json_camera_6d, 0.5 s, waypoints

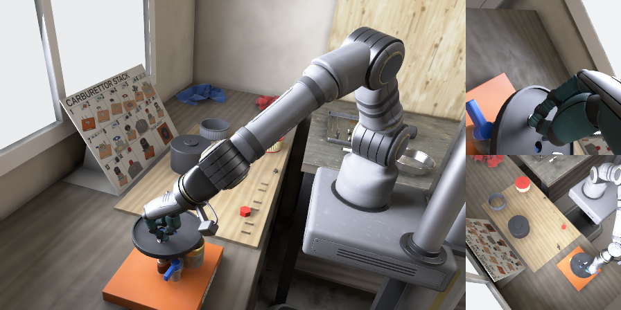R -131 153 637, -6 77 64, -99 -13 6, 0, tips 8 38 100, 17 33 100, 6 38 53. Base. Camera 1430, 9 -87 -49
{"arm": {"position": [-0.131, 0.153, 0.637], "rotation": [-0.130, 0.626, -0.769, -0.990, -0.131, 0.060], "gripper": 0.000, "thumb": [0.008, 0.038, 0.100], "index": [0.017, 0.033, 0.100], "middle": [0.006, 0.038, 0.053]}, "base": [0.000, 0.000, 0.000]}

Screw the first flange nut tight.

{"arm": {"position": [-0.135, 0.154, 0.643], "rotation": [-0.310, 0.594, -0.743, -0.950, -0.219, 0.221], "gripper": 0.000, "thumb": [0.013, 0.037, 0.102], "index": [0.015, 0.039, 0.103], "middle": [0.005, 0.037, 0.059]}, "base": [0.000, 0.000, 0.000]}
